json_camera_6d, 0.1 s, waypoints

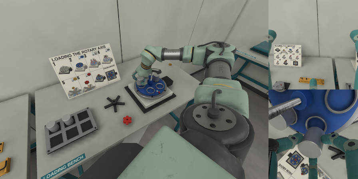R 42 -66 791, -15 44 88, -59 68 -44, 41, tips 0 -30 146, 22 12 145, -26 14 146. L -556 67 -9, -64 -50 58, 67 -73 12, 142, tips 0 82 147, 71 -41 147, -71 -41 147. Base. Head -46 46. Camera 675, 0 -70 -72
{"right": {"position": [0.042, -0.066, 0.791], "rotation": [0.794, 0.586, -0.162, -0.590, 0.679, -0.437], "gripper": 0.041, "thumb": [0.000, -0.030, 0.146], "index": [0.022, 0.012, 0.145], "middle": [-0.026, 0.014, 0.146]}, "left": {"position": [-0.556, 0.067, -0.009], "rotation": [-0.366, -0.466, -0.805, 0.673, -0.730, 0.116], "gripper": 0.142, "thumb": [0.000, 0.082, 0.147], "index": [0.071, -0.041, 0.147], "middle": [-0.071, -0.041, 0.147]}, "base": [0.000, 0.000, 0.000], "head": [-0.799, 0.800]}

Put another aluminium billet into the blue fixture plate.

{"right": {"position": [0.053, -0.064, 0.806], "rotation": [0.795, 0.584, -0.164, -0.590, 0.681, -0.434], "gripper": 0.026, "thumb": [0.000, -0.015, 0.140], "index": [0.012, 0.003, 0.140], "middle": [-0.011, -0.001, 0.137]}, "left": {"position": [-0.556, 0.067, -0.009], "rotation": [-0.366, -0.465, -0.806, 0.673, -0.731, 0.116], "gripper": 0.142, "thumb": [0.000, 0.082, 0.147], "index": [0.071, -0.041, 0.147], "middle": [-0.071, -0.041, 0.147]}, "base": [0.000, 0.000, -0.001], "head": [-0.797, 0.800]}
